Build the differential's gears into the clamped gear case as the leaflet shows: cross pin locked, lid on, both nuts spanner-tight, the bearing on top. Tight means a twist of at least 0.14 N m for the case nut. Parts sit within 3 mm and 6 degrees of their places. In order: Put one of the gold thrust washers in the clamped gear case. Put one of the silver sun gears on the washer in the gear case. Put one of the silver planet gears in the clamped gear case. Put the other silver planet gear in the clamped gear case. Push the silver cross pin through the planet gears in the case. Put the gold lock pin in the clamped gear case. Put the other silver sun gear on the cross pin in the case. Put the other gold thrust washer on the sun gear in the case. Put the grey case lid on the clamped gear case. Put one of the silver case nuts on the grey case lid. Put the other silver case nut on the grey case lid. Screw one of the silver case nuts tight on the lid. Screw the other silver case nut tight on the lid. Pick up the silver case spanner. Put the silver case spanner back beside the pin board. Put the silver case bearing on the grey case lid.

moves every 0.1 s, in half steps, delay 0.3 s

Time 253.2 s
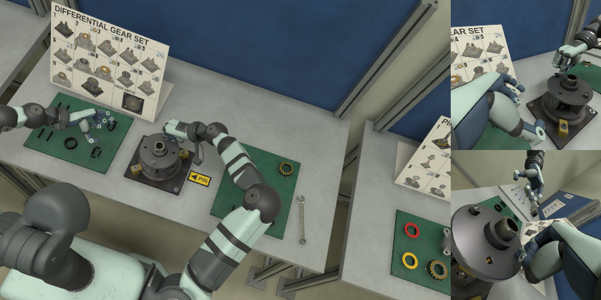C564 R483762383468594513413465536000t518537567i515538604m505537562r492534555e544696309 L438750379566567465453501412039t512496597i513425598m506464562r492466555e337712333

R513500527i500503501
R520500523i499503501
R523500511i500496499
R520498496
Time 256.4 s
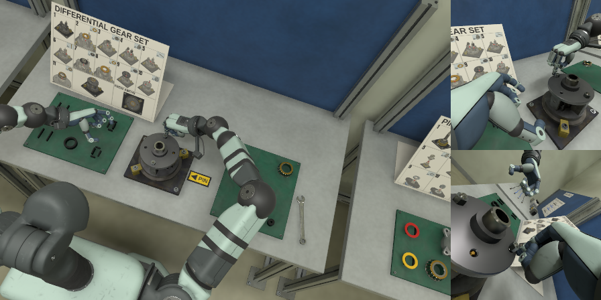C564 R485762388468594513413465536000t518537567i514541605m505537562r492534555e543699311 L439750380566567465453500412039t512496597i513425598m506464562r492466555e337713333

R477498482
R481498500i499504501
R492500515i499501500
R502500525
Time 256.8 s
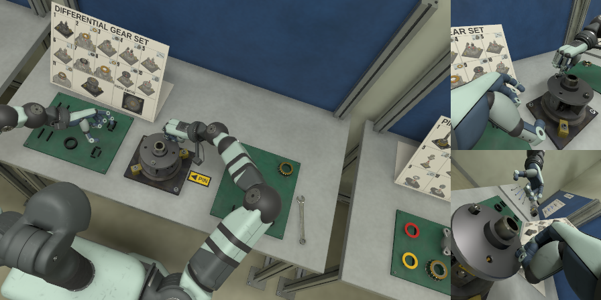C564 R483761383468594514413465536000t518537567i515539604m505537562r492534555e544696309 L438750379566567465453501412039t512496597i513425598m506464562r492466555e337713333

R513500527i500502501
R525500530
R532500519i500501500
R525500498i500498499
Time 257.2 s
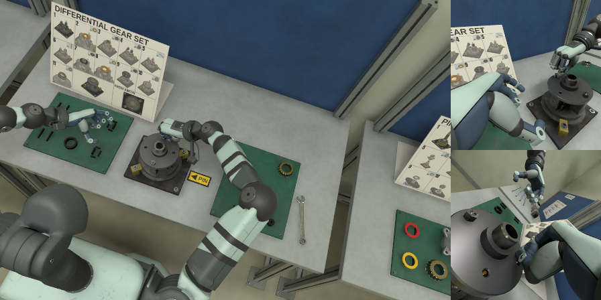C564 R480762386467594513413465535000t518537567i514541605m505537562r492534555e542698312 L438750379566566465453501412039t512496597i513425598m506464562r492466555e337713333

R511496477
R498496469
R490498470i500501501
R480498471
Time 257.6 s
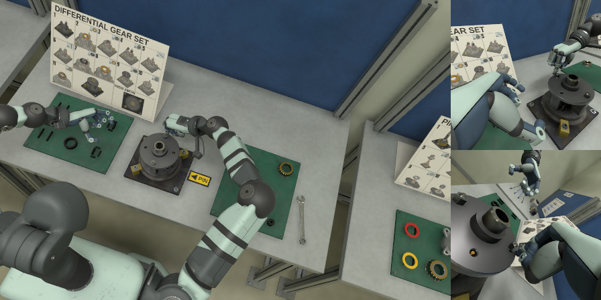C564 R485762388467594513413465536000t518537567i515539604m505537562r492534555e543699311 L439750380566567465453500412039t512496597i513425598m506464562r492466555e337713333

R479498486i500502501
R484500501i499504501
R492500515i500501500
R501498523
